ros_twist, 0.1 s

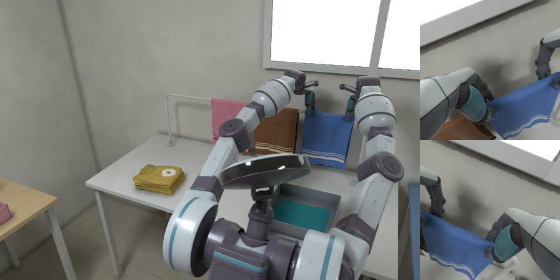R 1084 -135 1176, 7 21 -98, 100 0 8, 13, tips 21 38 155, 30 72 156, 6 71 157. L 1084 50 1178, 7 -21 -97, -100 -1 -7, 14, tips 20 -38 154, 30 -72 156, 5 -72 157. Base. Camera -554 -242 1816, 78 43 -44, 46 -88 -4

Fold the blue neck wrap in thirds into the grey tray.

right_twist: {linear: {x: 0.005, y: 0.003, z: 0.015}, angular: {x: 0.00, y: 0.00, z: 0.00}}
right_gripper: {position: 0.000}
right_thumb: {thumb_x: 0.000, thumb_y: 0.000, thumb_z: 0.000}
right_index: {index_x: 0.000, index_y: 0.000, index_z: 0.000}
right_middle: {middle_x: 0.000, middle_y: 0.000, middle_z: 0.000}
left_twist: {linear: {x: -0.004, y: 0.005, z: 0.011}, angular: {x: 0.00, y: 0.00, z: 0.00}}
left_gripper: {position: 0.000}
left_thumb: {thumb_x: 0.000, thumb_y: 0.000, thumb_z: 0.000}
left_index: {index_x: 0.000, index_y: 0.000, index_z: 0.000}
left_middle: {middle_x: 0.000, middle_y: 0.000, middle_z: 0.000}
cmd_vel: {linear: {x: 0.000, y: 0.000}, angular: {z: 0.00}}
